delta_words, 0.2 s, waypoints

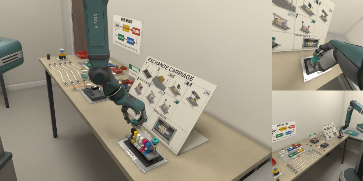R 22 441 673, 4 98 21, 99 0 -17, 19, tips 11 29 123, 27 66 125, 5 61 122. Base. Camera 541, 3 42 91, 100 -7 0

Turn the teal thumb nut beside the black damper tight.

R right 1 away 3 tipnear 9 ccw 12 open 14t504493501i498505500m501512502 B500500500
